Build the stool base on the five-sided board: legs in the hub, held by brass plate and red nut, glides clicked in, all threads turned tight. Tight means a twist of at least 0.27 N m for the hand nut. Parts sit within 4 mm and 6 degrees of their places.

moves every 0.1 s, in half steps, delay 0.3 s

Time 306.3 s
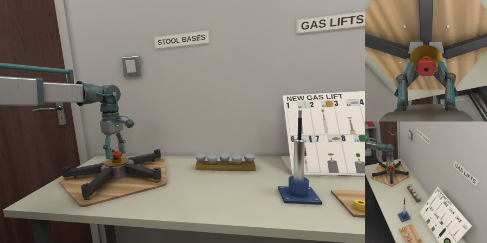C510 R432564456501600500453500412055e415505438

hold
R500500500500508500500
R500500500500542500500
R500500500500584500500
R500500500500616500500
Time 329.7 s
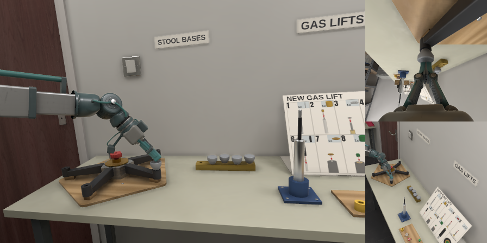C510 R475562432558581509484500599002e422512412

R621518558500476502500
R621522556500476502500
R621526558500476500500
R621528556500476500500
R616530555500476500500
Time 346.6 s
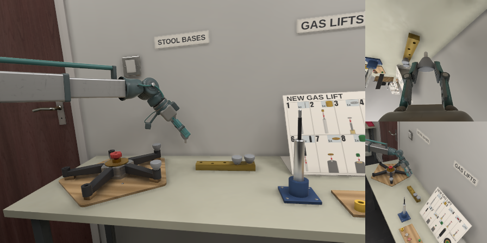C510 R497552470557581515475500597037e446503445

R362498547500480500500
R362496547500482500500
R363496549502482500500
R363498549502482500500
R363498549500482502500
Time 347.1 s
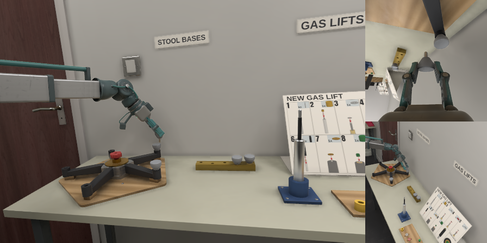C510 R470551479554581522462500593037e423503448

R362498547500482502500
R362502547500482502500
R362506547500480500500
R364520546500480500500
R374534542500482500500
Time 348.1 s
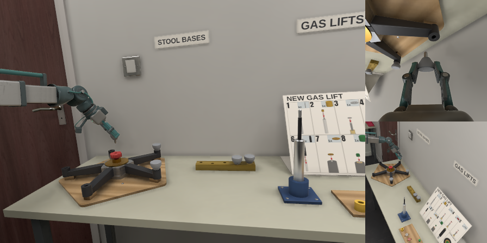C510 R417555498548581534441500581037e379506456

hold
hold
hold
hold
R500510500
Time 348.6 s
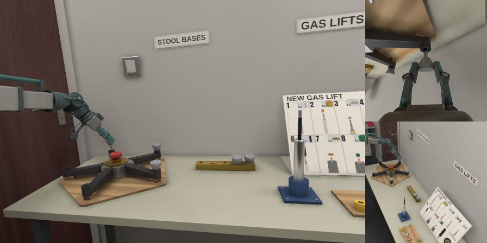C510 R412560499546581535439500580037e376510457

R502518500
R502526502
R500530502
R500530500
R500528500
R500520500
hold
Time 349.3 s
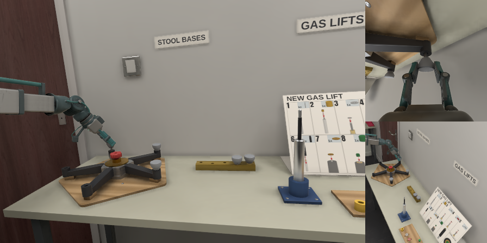C510 R412564499546581535439500580037e376513457

hold
hold
R500504500500500500512
hold
hold
hold
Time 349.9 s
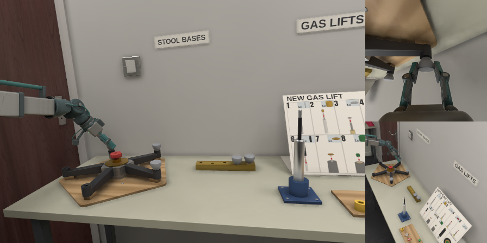C510 R412567499547581536439500580037e376516457

hold
hold
R500492500
R500480500
R500466500
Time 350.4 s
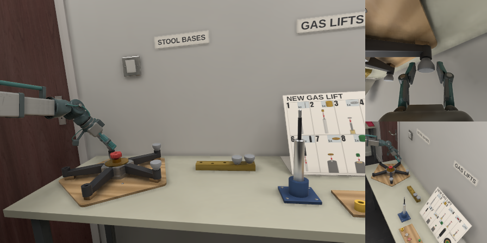C510 R412567499547581536439500580049e376516457

R502460502
R505464503
hold
R502488502
hold
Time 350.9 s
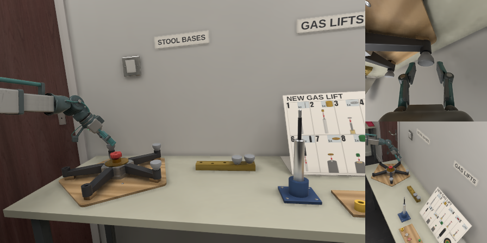C510 R412562499547581536439500580049e376513457

R500498500500500500460
R500500500500500500460
R500500500500500500460
R500500500500500500460
R500500500500500500465
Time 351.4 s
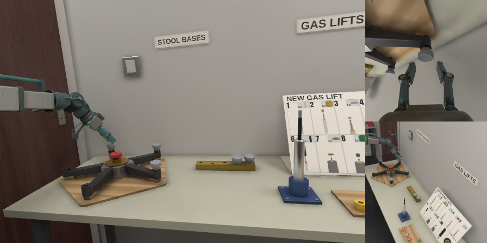C510 R413560500547581536439500580049e376510457

hold
hold
hold
R500504500
R500512500
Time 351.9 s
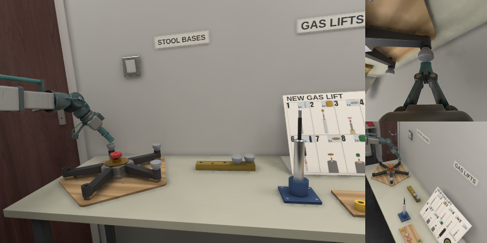C510 R413560500547581536439500580000e376510457

R500518500
R502522502
R502524502
R503526504
R505532503
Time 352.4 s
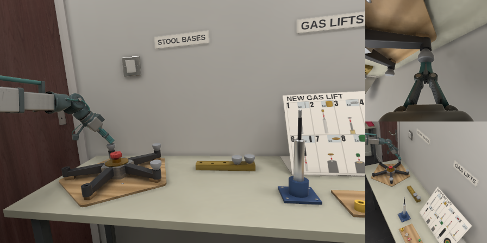C510 R413562500547581536439500580000e376511457

R505538505
R505540505
hold
hold
R507514505
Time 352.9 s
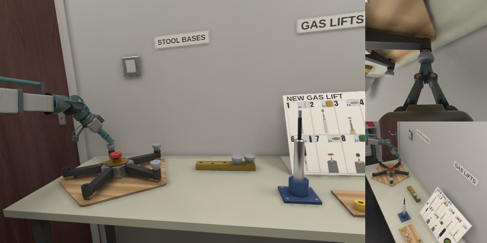C510 R413562500548580537439500579000e376513457

R513490504496502503540
R538466495496504503540
R570446483498506500540
R599446465500508500540
R620464455500510500540
R631488451500512500536
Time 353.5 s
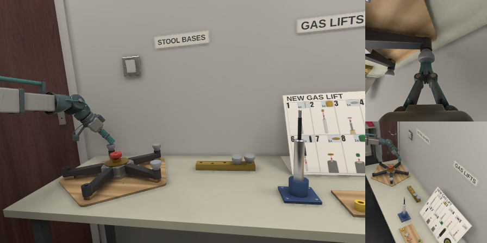C510 R414562500547581535440500580000e378512457

R637500449500514500500
R639506447500514500500
R639508447500514500500
R639510447500514500500
R639510447500514500500
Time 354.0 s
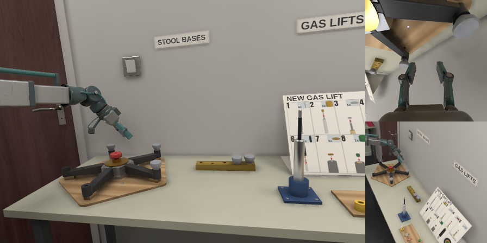C510 R437555492549581532445500584053e396506453

R639512449500514500500
R639512449500512498500
R639512449500512498500
R639512447500512498500
R639512447500514500500
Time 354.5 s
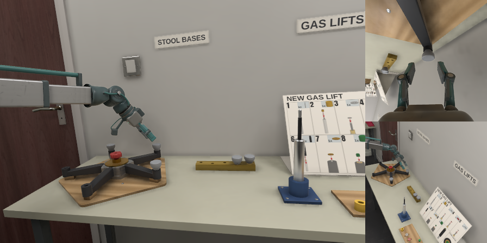C510 R464557481551581527453500588053e419508447

R639512447500514500500
R639512447500514500500
R639512449500514500500
R639512449500514500500
R639510449500514500500
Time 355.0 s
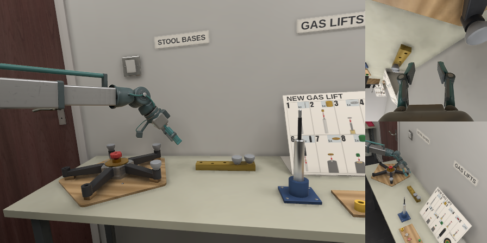C510 R492559471554581523461500592053e443510442

R639512447500512500500
R637512447500512500500
R637516447500512498500
R633520450500514498500
R614526458500512498500
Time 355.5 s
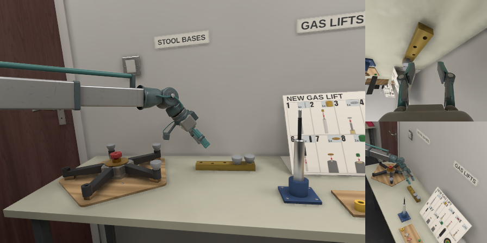C510 R519561461555581518470499595053e468512437

R589528467500510500500
R553522480
R526512489
hold
hold
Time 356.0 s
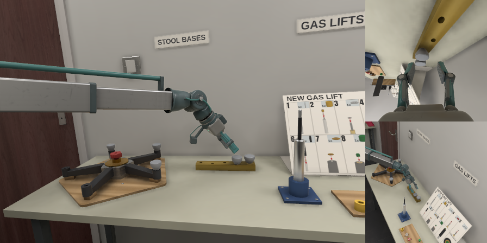C510 R544566452557581514478499597053e490516432

hold
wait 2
R500514502
R500526502
R500538502
R500540502
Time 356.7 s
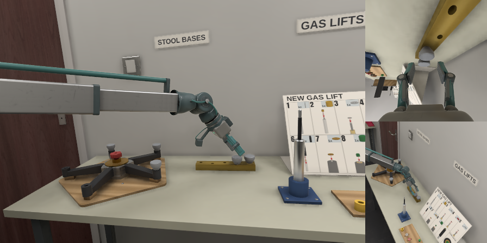C510 R547567451557581513479499598053e493517431

R500534502
R500524502
R500514500
hold
hold
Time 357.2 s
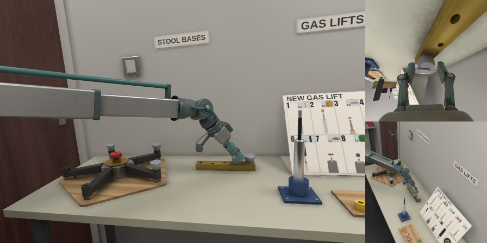C510 R547573451557581513479499598053e493523431

R500500500498500500460
R500500500498500500460
R500500500500500500460
R500500500500500500460
R500500500500500500460
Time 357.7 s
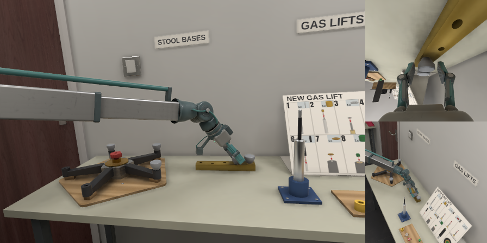C510 R547575451557581513479500598053e493524432

hold
hold
hold
hold
hold
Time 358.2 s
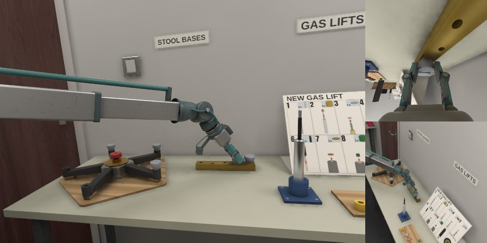C510 R547575451557581512479500598037e493524432

R500476500
R498450500
R485414495500502500500
R465396488500504500500
R433398478500510500500
R407414469500516500500
R383440461500520500500
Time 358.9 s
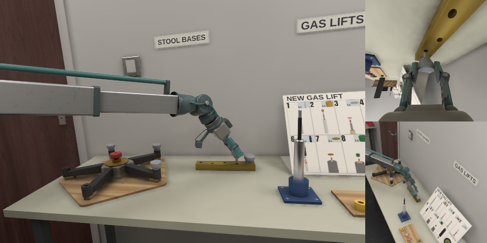C510 R546567451557581512479500598037e493519432

R371464455500522500500
R365480453500522500500
R363490453500522500500
R363494453500522500500
R361496453500524500500
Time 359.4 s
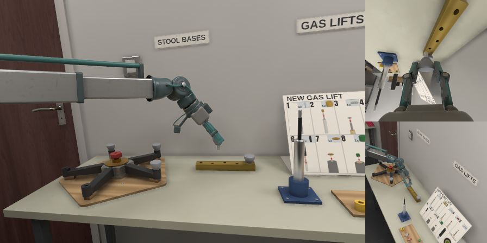C510 R526553444558581506490500600037e475505428

R361498453500524500500
R361498453500524500500
R361498453500522500500
R361498453498522500500
R361498453498522500500
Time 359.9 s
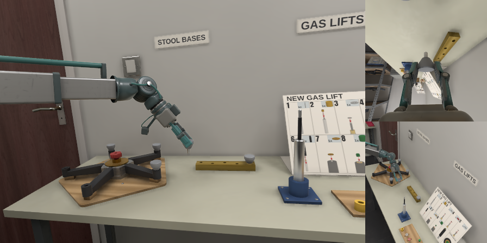C510 R499551435558581497506500600037e448503423

R361498453500524500500
R361498453500524502500
R361498453500524502500
R361496453500524502500
R361498453500524500500
